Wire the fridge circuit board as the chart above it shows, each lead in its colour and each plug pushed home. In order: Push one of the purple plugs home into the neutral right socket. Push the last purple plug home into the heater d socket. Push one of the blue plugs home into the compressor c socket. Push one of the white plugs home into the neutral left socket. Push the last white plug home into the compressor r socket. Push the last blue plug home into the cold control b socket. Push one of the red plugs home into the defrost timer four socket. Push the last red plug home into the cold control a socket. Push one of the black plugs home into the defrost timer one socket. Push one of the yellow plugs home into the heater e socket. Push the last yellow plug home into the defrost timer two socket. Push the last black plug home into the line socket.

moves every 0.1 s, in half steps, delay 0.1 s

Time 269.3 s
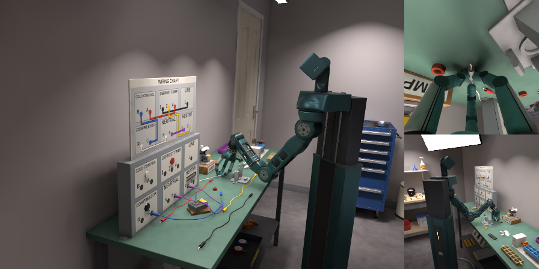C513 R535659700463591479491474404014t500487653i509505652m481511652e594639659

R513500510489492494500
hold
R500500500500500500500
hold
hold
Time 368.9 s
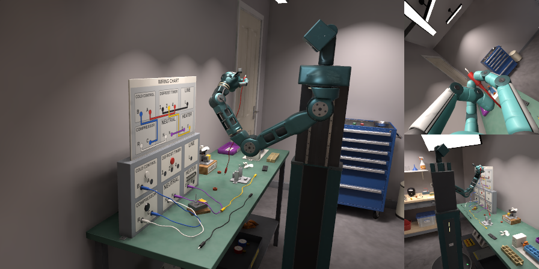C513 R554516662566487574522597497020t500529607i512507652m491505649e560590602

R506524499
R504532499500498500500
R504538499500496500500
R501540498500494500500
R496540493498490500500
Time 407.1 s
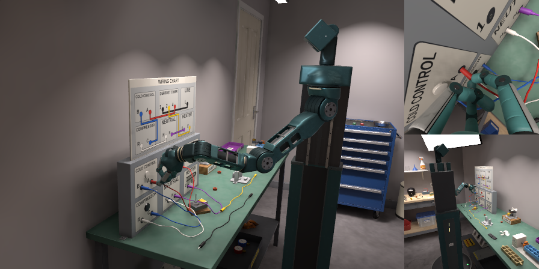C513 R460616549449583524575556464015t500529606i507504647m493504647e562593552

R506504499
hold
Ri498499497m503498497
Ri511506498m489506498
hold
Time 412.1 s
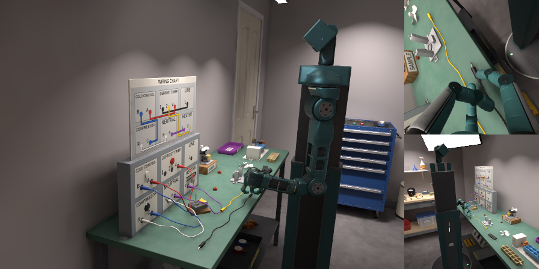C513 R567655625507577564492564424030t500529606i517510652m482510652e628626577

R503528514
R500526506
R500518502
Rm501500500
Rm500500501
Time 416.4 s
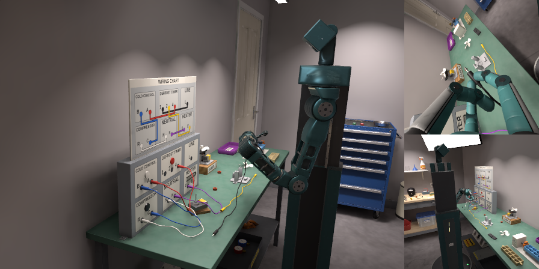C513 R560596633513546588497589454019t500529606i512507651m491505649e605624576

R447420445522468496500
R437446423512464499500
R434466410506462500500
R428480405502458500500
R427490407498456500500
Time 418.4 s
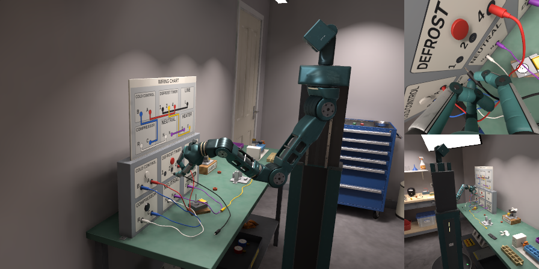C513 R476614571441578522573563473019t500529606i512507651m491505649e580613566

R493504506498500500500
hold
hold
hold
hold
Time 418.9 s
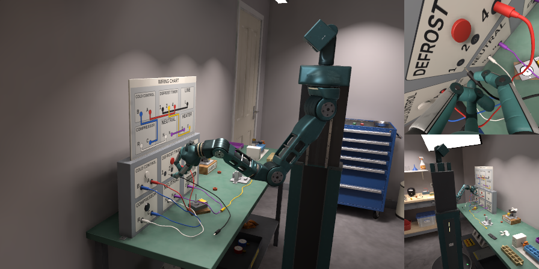C513 R474616571441578521573562473019t500529606i512507651m491505649e578612567

hold
hold
R495498505
R488496511501498498500
R486498510
R489502505
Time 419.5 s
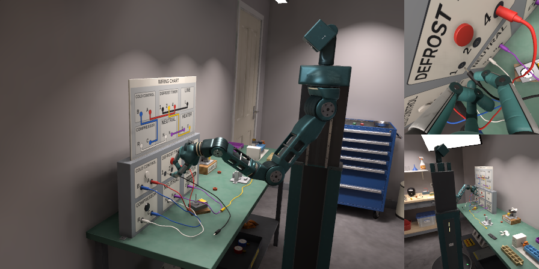C513 R473615573442579521574562474019t500529606i512507651m491505649e577611567

R490502501
R492502500
R494502500
R494502501
R495500503
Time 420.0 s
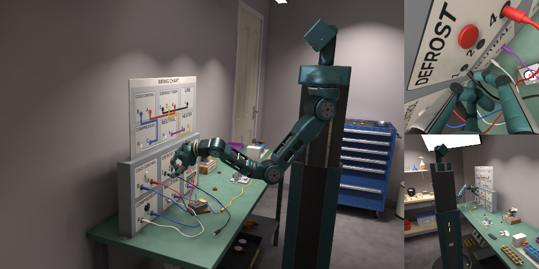C513 R470616573442579521574562474019t500529606i512507651m491505649e576610568

R495500503
hold
R496500501
hold
hold
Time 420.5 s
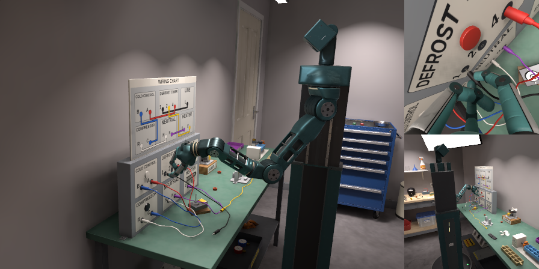C513 R469616574442579521574562474019t500529606i512507651m491505649e575609568

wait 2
Ri482490488m518489486
Ri481489486m519489485
hold
Ri481489487
hold
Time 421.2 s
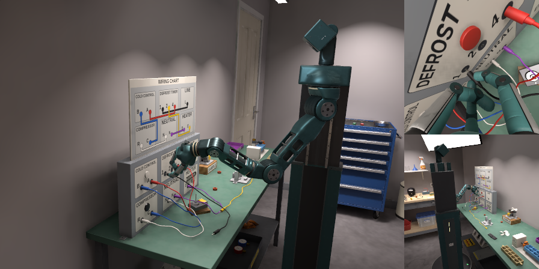C513 R469616574442579521574562474019t500529606i512507651m491505649e575609568

hold
hold
hold
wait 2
R495498503
R493498504
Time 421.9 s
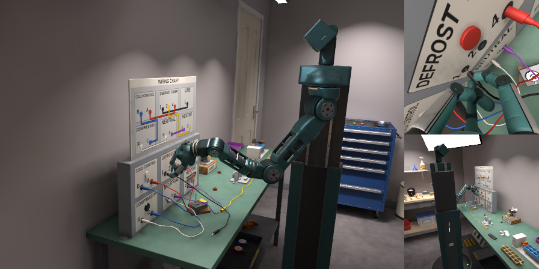C513 R469616574442579521574562474019t500529606i512507651m491505649e575609568

R491498504
R491498504
R493498504
R495500503
hold
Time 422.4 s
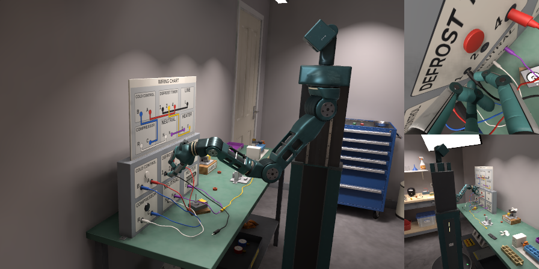C513 R468616574442579521574562474019t500529606i512507651m491505649e574608568

hold
Ri498499497m502499496
Ri511506498m489506498
hold
Ri511506497m489506497
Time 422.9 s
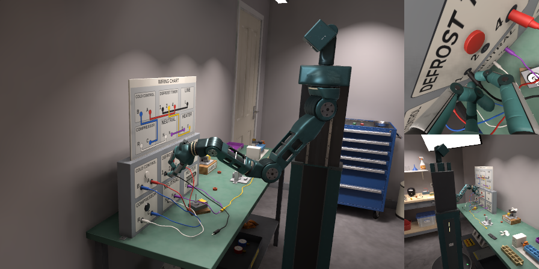C513 R467616575442579521574562474029t500529606i518510649m485509646e574608568

Ri505503502m492505503
Ri499500504m498501505
Ri496498504m503499504
Rm503498504
hold
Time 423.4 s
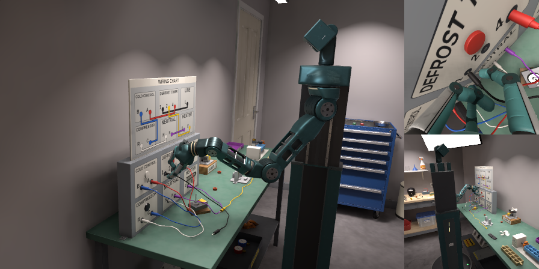C513 R468616575442579521574562474035t500529606i521512652m480512650e574608568

hold
hold
R511500495
R519500493
R521500493
R517500494
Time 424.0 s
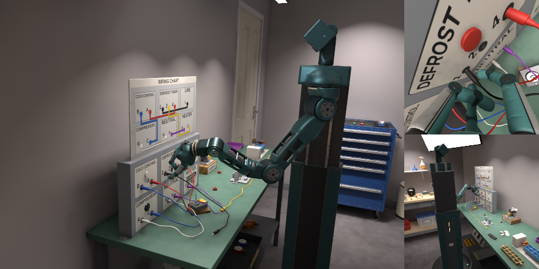C513 R470616574442579521574562474033t500529606i519511652m481511652e575609568

hold
hold
hold
R500500500i485491497m516491496
Ri478487487m522487487
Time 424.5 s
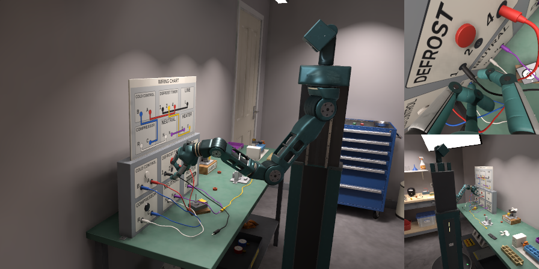C513 R472616573442579521574562474032t500529606i519511652m481511652e577610568

Ri478487486m522487486
Ri479488484m521488484
Ri480488484m520488484
Rm520488483
hold
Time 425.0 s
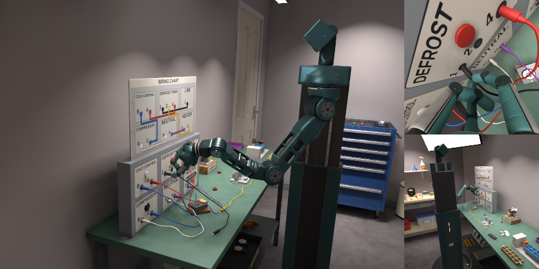C513 R472616573442579521574562474016t500529606i509505648m493504648e577610568

hold
hold
R500500500
R496504501
R495506503
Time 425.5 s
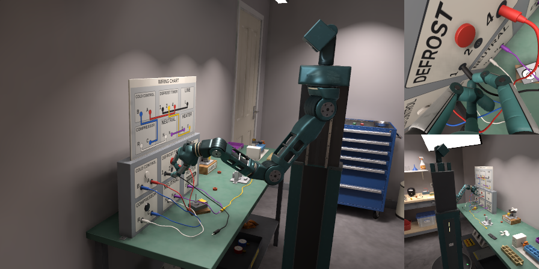C513 R472616573442579521574562474016t500529606i509505648m493504648e577610568

R491502506
R485502508
R484500508
R482500511
R482502511
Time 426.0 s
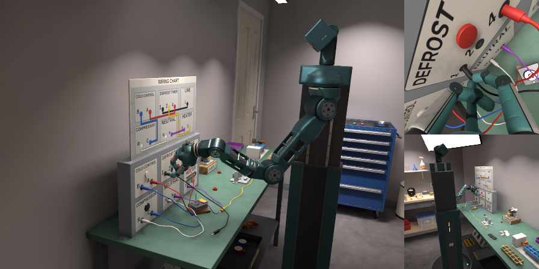C513 R470617574442579521575561474016t500529606i509505648m493504647e575609568

R484502510
hold
hold
R495502503
R504502499
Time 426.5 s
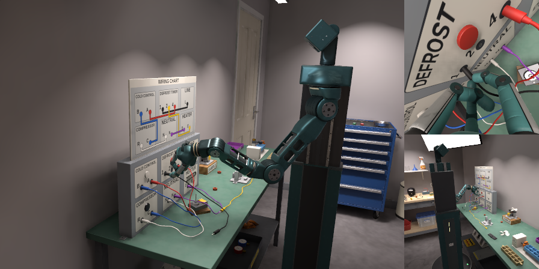C513 R470617574442579521574562474016t500529606i509505648m493504647e575610568

R505502497
R504502499500502500500
hold
hold
Ri487492491m513493491
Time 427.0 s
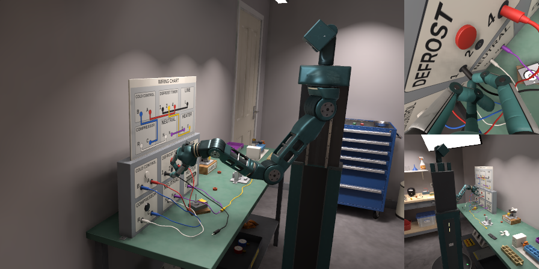C513 R471617574442579522574562473015t500529606i509505648m493504647e576610568

R504500499i511506498m489506499
hold
Ri511506498m489506498
Ri510506501m489506502
Ri502501505m496502505
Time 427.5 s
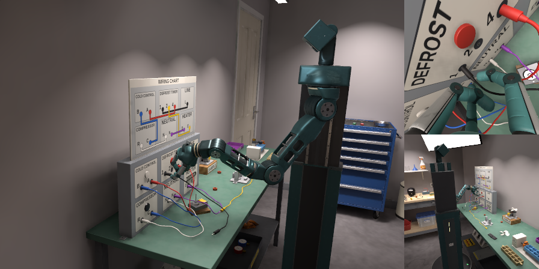C513 R471617573442579522574562473032t500529606i520511646m482511646e576610568

Ri497498504m502499504
Ri494497504m504498504
Ri497498503m503498503
Ri499499502
hold
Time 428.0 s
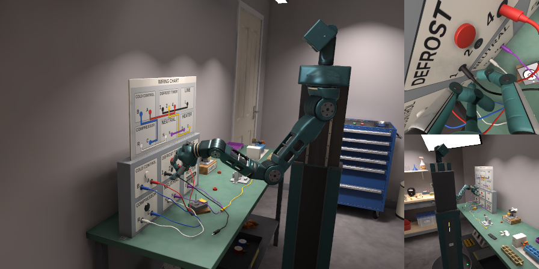C513 R471617573442579522574562473030t500529606i518510652m482510652e576610568

hold
R507482496
R516462492
R530452486
R539452484
R535462485
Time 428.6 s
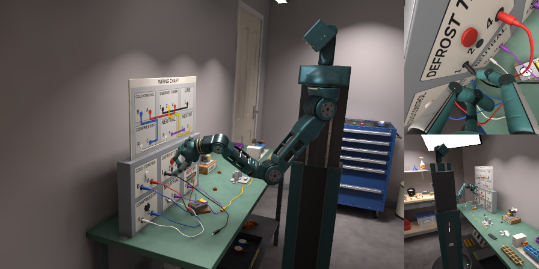C513 R476609571442579522574562473030t500529606i517510652m483510653e577610566

R524474490
R511488495
R504498499
R500500500
hold
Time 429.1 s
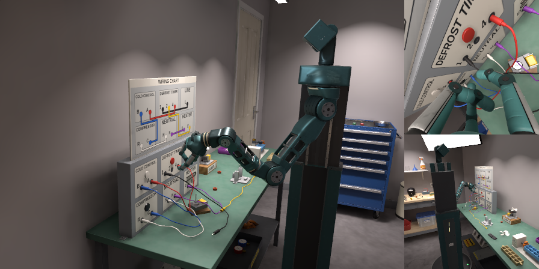C513 R480604569442579522574562473030t500529606i517510652m483510653e577610565

B499500500
B491500500
B477500500
B462500499
B451500499
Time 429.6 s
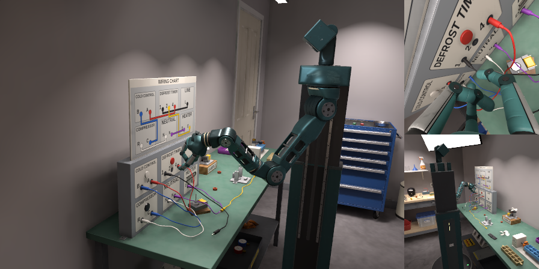C513 R482605574442579522574562474030t500529606i517510652m483510653e581610573

B445500499
B444500499
B449500499
B459500499
B473500499
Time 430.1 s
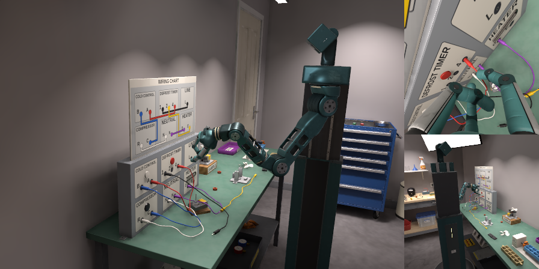C513 R495604602442579522574562473030t500529606i517510652m483510653e592610598

hold
hold
hold
hold
hold
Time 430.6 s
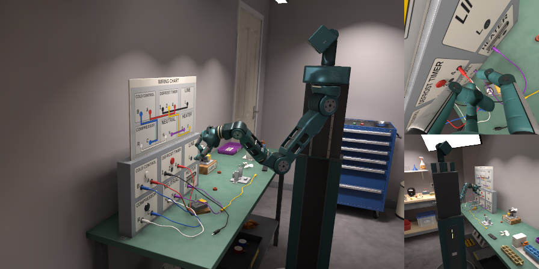C513 R496604606442579522574562473030t500529606i517510652m483510653e593610601

hold
hold
hold
hold
hold
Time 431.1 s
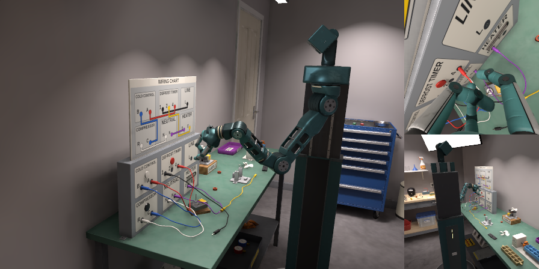C513 R496604606442579522574562473030t500529606i517510652m483510653e593610601

R520508520499506502500
R540518543497512505500
R559526561495518505500
R570532571495522505500
R576536577495524503500
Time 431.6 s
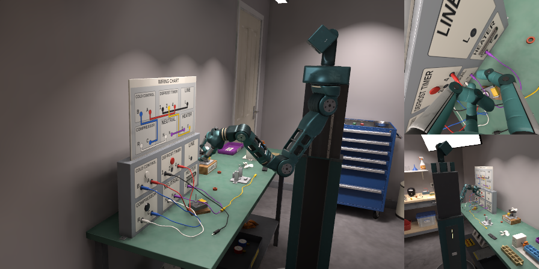C513 R505608616442577526569563464030t500529606i517510652m483510653e604617606

R577538579495526503500
R577536579497528503500
R577536579496530501500
R577536579498530499500
R578536579498530499500
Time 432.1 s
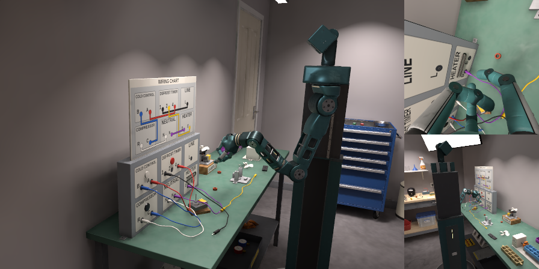C513 R524617635447577535557563447030t500529606i517510652m483510653e618623611

R578534577499532498500
R577534579499532498500
R577536579499534496500
R577536579501536496500
R576534577501536496500
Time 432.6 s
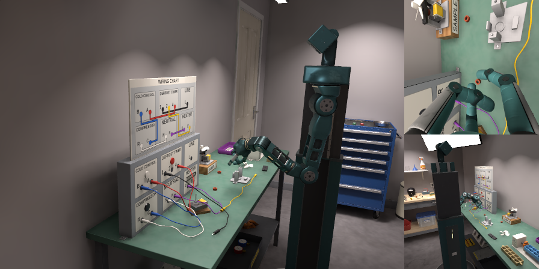C513 R548628659462579549538561430030t500529606i517510652m483510653e635626614

R576534577501536496500
R576536577501538496500
R577536579503540495500
R576536577502540493500
R576536575502540493500
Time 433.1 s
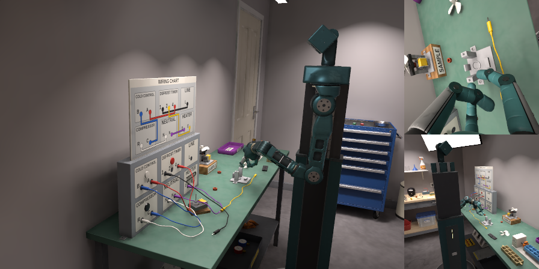C513 R570638681484579559514561422030t500529606i517510652m483510653e640626613

R570540571503538495500
R560544563503534495500
R540544541501522496500
R522540519501512498500
R508524506
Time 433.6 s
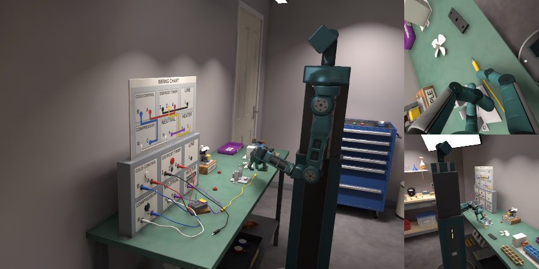C513 R586649697504579561494561421030t500529606i517510652m483510653e639626615

R502508499
hold
hold
hold
R498510515
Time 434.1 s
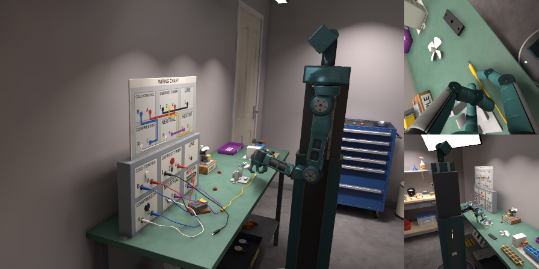C513 R586651697505579562493562422030t500529606i517510652m483510653e639626614

R497520530498502499500
R498524533
R499526529
R501530518
R500530506
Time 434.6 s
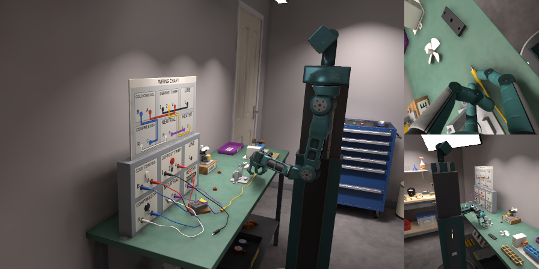C513 R586657704506579561493561421030t500529606i517510652m483510653e635626617

R501518502
R500506500
Ri501500501
Ri501501502m497501501
Ri491495501m508496501
Ri478487486m519489490
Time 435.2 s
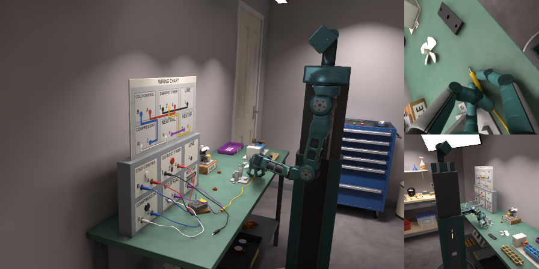C513 R586660704506579561493561421028t500529606i516509652m484509652e635626617

Ri480488486m518490491
Ri484492487m514494492
Ri486493490m513494493
Ri488494492m514494493
Ri488494492m514494493
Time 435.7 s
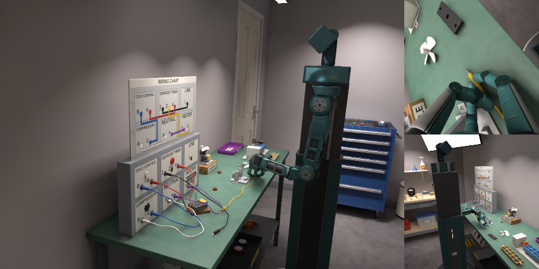C513 R586660704506579561493561421020t500529606i510506649m488507652e635626617

hold
hold
hold
R502500499
R502496499
R500494500
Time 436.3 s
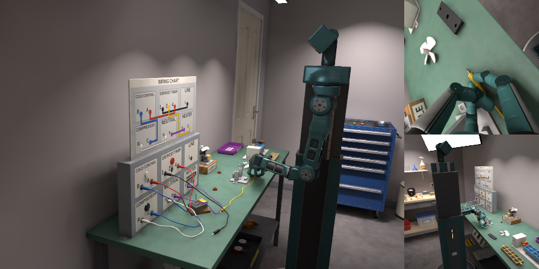C513 R586660704506579561493561421020t500529606i510506649m488507652e635626617

R500492500
R500488500
R500482500
R500478500
R500476500
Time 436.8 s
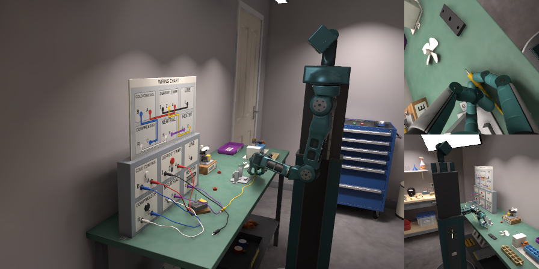C513 R586657704506579561493561421020t500529606i510506649m488507652e635626617

R500480500
R500486500
R500492500
hold
hold
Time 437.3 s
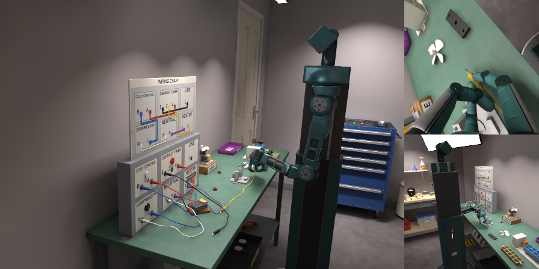C513 R586653704506579561493561421020t500529606i510506649m488507652e635626617

hold
R502474501500512500500
R505442505502522499500
R506410507505524497500
R505392505509520496500
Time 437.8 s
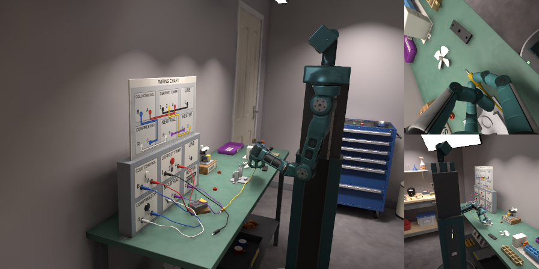C513 R587644705513578561485562423020t500529606i510506649m488507652e632625620

R502382501515514494500
R502380499520508491500
R499380498522504490500
R499380498524502490500
R497378497522500490500
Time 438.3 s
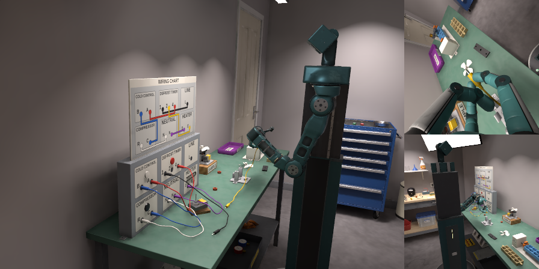C513 R588612705523566571483575436020t500529606i510506649m488507652e621623625

R497380497522500490500
R496382493522498490500
R490390484524496490500
R466428455521488492500
R440474427513478495500
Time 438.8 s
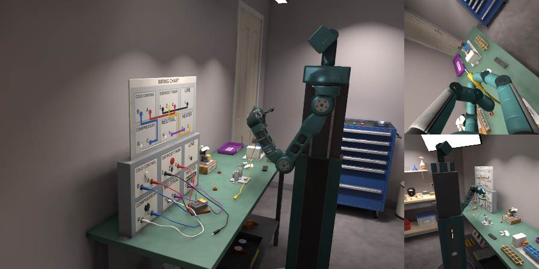C513 R584580701525547585493588453020t500529606i510506649m488507652e608618627

R425506412508470498500
R423520411502464499500
R422530415498458501500
R421536419494454500500
R422546423490452501500
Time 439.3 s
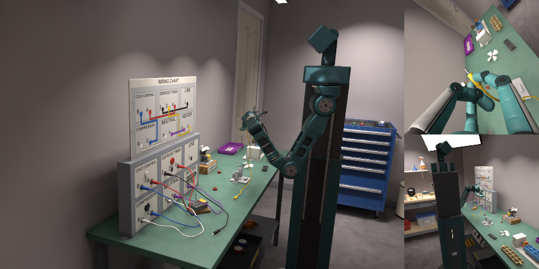C513 R565584680499544590508589456020t500529606i510506649m488507652e611621617

R424554425487452499500
R428562430487454497500
R431568433486456493500
R432574437483456492500
R432578439482456488500
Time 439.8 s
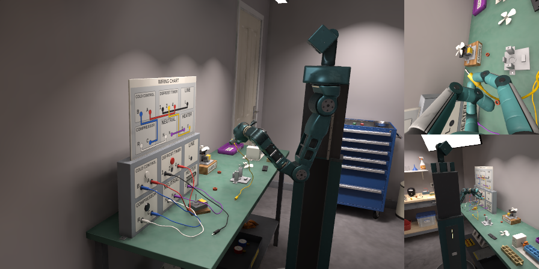C513 R544600660465555576530583454020t500529606i510506649m488507652e620624612

R433582443485456483500
R435584449487456481500
R434588455488456478500
R434590461490458478500
R434594468492460477500
